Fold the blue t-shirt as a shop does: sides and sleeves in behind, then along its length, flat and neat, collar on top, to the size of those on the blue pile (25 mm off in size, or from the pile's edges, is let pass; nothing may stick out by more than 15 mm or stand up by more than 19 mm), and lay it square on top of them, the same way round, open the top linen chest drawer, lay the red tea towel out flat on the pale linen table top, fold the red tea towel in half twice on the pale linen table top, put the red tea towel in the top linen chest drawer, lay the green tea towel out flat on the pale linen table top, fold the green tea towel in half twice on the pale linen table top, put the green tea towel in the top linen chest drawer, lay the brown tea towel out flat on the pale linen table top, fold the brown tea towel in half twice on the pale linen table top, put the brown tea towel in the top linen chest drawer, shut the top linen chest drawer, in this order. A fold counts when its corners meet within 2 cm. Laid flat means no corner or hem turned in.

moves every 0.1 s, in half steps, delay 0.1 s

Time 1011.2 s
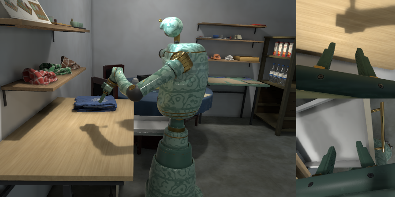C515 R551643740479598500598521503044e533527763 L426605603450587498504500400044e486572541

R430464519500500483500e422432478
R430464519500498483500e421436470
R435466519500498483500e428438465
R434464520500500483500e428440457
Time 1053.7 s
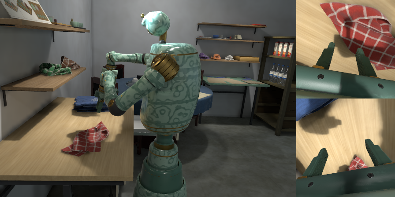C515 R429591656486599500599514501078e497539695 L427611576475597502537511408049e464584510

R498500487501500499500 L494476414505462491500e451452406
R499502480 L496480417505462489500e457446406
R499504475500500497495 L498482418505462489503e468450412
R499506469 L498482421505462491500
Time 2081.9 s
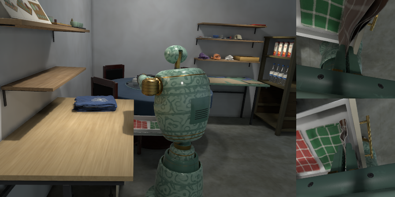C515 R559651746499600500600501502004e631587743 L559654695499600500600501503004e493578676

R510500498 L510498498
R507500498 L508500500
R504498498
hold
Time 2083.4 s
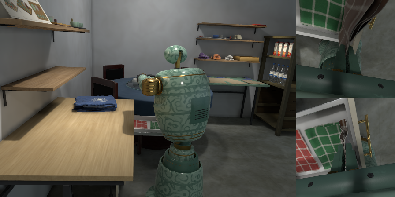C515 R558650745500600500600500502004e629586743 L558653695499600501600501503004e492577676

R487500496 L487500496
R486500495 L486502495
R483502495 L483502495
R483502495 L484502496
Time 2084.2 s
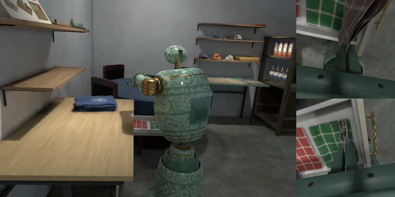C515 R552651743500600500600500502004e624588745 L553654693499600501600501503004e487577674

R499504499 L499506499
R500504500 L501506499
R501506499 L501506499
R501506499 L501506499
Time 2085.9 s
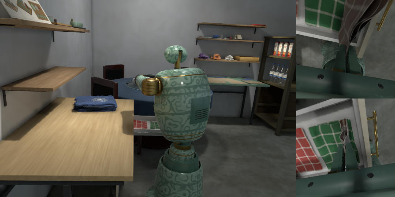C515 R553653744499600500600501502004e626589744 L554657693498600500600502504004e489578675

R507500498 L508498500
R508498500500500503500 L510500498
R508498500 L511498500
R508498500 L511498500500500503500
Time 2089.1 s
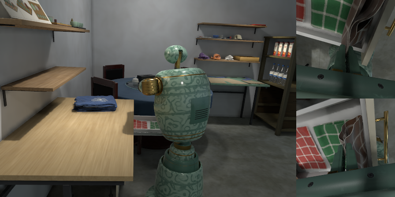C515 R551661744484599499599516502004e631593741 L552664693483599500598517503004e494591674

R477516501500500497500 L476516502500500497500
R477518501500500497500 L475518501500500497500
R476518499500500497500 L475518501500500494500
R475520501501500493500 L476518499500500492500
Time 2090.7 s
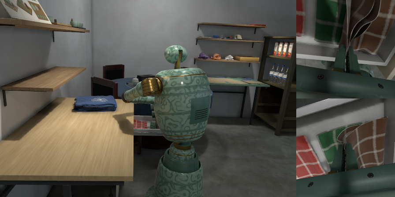C515 R531679745517599500599483503004e590603742 L532680695516599501599484503004e465609655

R480516501501500490500 L483514500500500489500
R483516500500500492500 L486514500501500490500
R486516500501500490500 L484512502501500490500
R487514499501500490500 L487510502501500490500
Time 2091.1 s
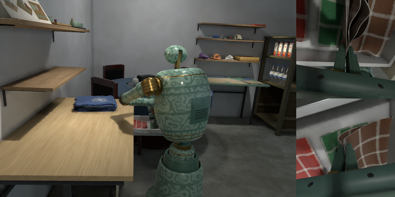C515 R527683746524597500597476502004e582605739 L529684695523597502597477503004e461612650

R489512500501500493500 L489510500500500492500
R494506500501500496500 L494506500500500494500
hold
hold
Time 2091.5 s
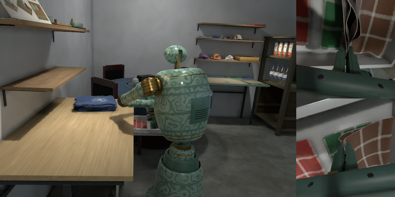C515 R525684746527596501596472502004e577606737 L527685695527596501596473503004e460614648

hold
hold
R499504499500500497500 L499502499500500497500
R496508499500500494500 L496504499500500494500
R496508499500500494500 L493506499501500493500
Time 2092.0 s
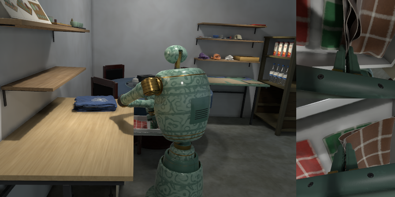C515 R525685746529596501596471502004e576606736 L527686695529596501596471503004e459614647

R496508502501500493500 L494508500501500493500
R496508502501498493500 L494508500500500494500
R496508499500498494500 L494506500500500494500
R499504499500500497500
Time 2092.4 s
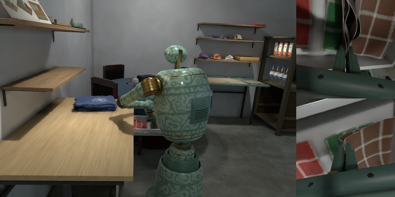C515 R524687746534594501594466503004e571608734 L525687695533594501594467503004e458616645

hold
hold
R500500500
R500500500500500500516 L500500500500500500516
R508498500 L508498500
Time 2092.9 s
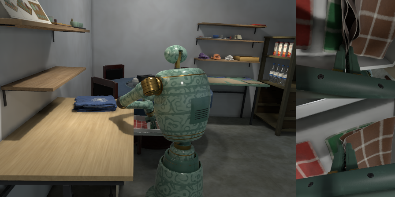C515 R524687746534594501594466502004e571608734 L525687695534594502594466503004e458616645

R514494500500500500515 L514494500500500500518
R514494500 L514494500
R510496501500500500507 L510496498500500500507
R508496500 L508496500
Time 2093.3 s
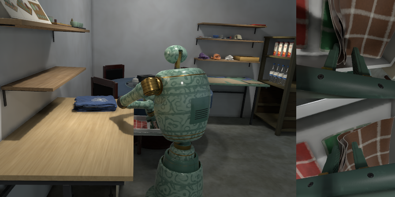C515 R526687746534594501594466502035e574607735 L527687695533594501594466503035e459616646

R508496500500500500508 L508496500500500500508
R508496500 L508496500
R507496498 L507496498
R499496499 L499496499
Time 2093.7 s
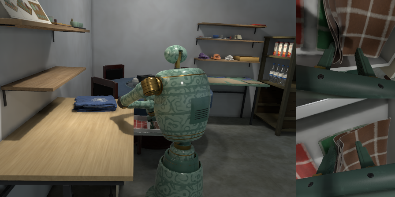C515 R528686746534594501594466502042e575607736 L529686695534594501594466503042e460616646

R492496500500500503500 L492496500500500503500
R486496500500500506500 L486498500500500506500
R486496498500500506500 L487498499500500506500
R486498498500500506500 L486498498500500506500
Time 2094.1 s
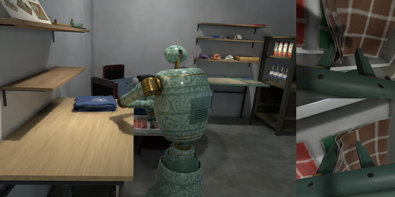C515 R526686746532595501595468502042e575607736 L527686695531595501595469503042e459615647

R484498499 L486498498
R486498500500500506500 L484496499499500504500
R487496499500500506500 L484496499500500506500
R487494499500500506500 L486496498500500508500
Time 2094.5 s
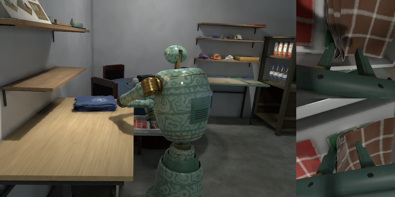C515 R523685746528596501596472502042e574607736 L524685695528596501596472503042e458613646

R483494498500500508500 L486496498500500508500
R482494499500500511500 L484494499500500508500
R484494499499500510500 L483492500499500510500
R484492499499500510500 L484492499499500510500
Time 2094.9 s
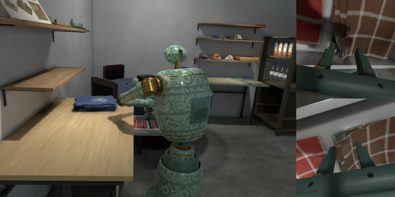C515 R519684746522597501597478503042e575607736 L520684695522598501597478503042e457611647

R486490500500500508504 L486492498499500510504
R490480499500500508500 L490482499500500508500
R496468499500500508500 L496468499500500508500
R499462499500500508500 L499462499500500508500
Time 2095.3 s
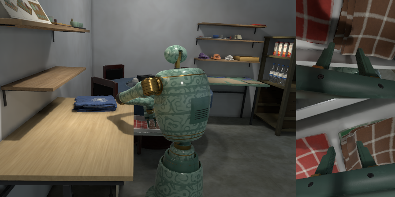C515 R516681746516599500599484503046e577605738 L518681695516599501599484503046e456607649

R499460499500500508504 L499460499500500508504
R497462500500500508500 L499462499499500507500
R500462500499500507505e519476515 L500464500499500507505
R511470500499500507500 L511470503499500507500
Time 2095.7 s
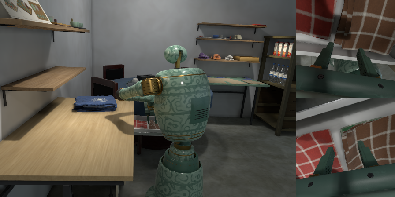C515 R516673746510600501599490503056e581601741 L517673695510600501599490503056e456601653

R521474504500500506505 L521474504499500507505
R526480505499500504500 L526480502500500506500
R526480505499500504505 L526480505500500506505
R526480505500500506500 L524480504500500506500
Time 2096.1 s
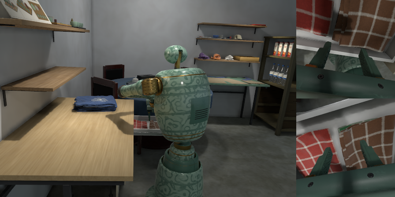C515 R520668746506600500600494503066e589598744 L521668696505600501600495503066e460597658

R526478505500500506505 L527478504500500506505
R526478505499500504500 L527480504500500506500
R526478505499500504505 L526480505499500504505
R527480504500500506500 L524480504499500504500
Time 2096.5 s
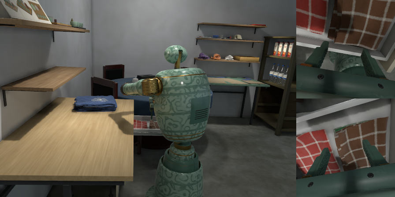C515 R525664748502600500600498503076e597596745 L527664697501600501600499504076e465593663

R527480504500500506505 L526478502500500506505
R527480504500500506500 L527478504500500506500
R523480505 L524482504500500506500
R514488502499500501500 L514488502
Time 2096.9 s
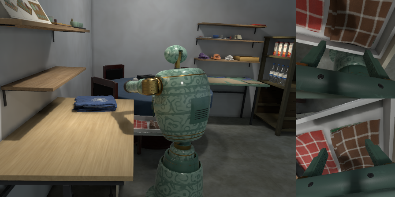C515 R531660749497600500600503503080e605594746 L532660698497600500600503503080e471589667

hold
R501500499500500500500
hold
L501500499500500500486
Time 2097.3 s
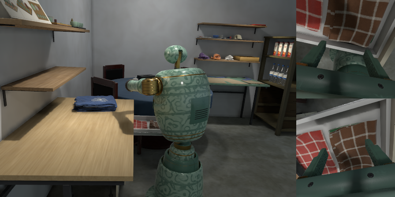C515 R532659749497600500600503503080e606594746 L533659698496600500600504504080e472588668

L500510497
L497522494499500501481
L496528493e500526494
L496530493501500501486
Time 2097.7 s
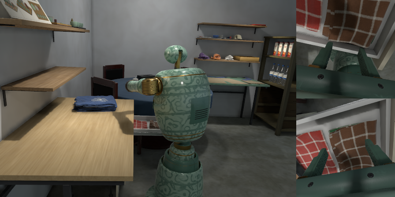C515 R532659749497600500600503503080e606594746 L533662697495600500600505503054e472591667

L494530494501500501500
L494528494500500503487
L497528494
L497528494501500501486
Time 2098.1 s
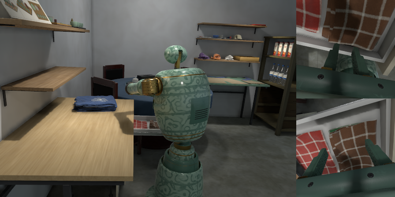C515 R532659749497600500600503503080e606594746 L532668696494600500600506503027e472596666

L496528493
L496528493500500503487
L496528493
L496526493
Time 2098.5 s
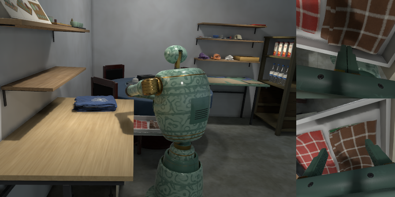C515 R532659749497600500600503503080e606594746 L531675695493600500600507503000e473599665

L497516494
hold
hold
hold
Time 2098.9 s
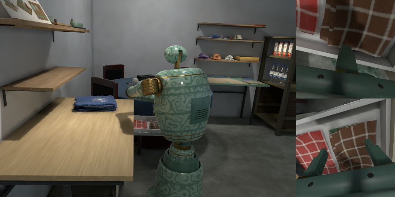C515 R532659749497600500600503503080e606594746 L531678694493600500600507503000e473601664

L497512500
L494524500
L494530500
L494530500
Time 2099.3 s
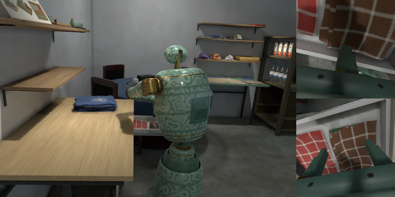C515 R532659749497600500600503503080e606594746 L530682695493600500600507503000e473604663

L494530497
L493528499
L496522499
L497516500
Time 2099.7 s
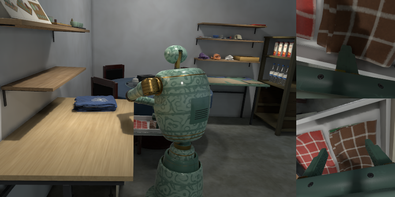C515 R532659749497600500600503503080e606594746 L529688694493600500600507503000e473607662

L500512500
L500512500
L500512500
L499510499
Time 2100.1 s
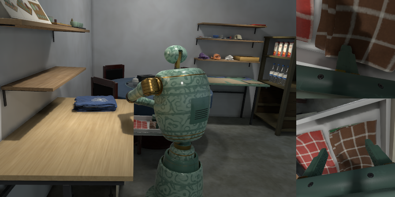C515 R532659749497600500600503503080e606594746 L528691694493600500600507503000e474609661

L496506499
L493500499
L492498500
L492498500
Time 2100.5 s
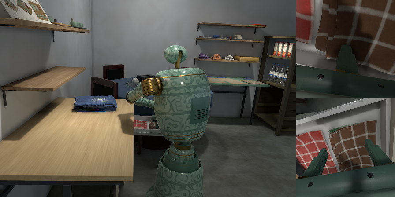C515 R532659749497600500600503503080e606594746 L527691694493600500600507503000e473609660

L490500499
L491500497
L493498499
L492498500
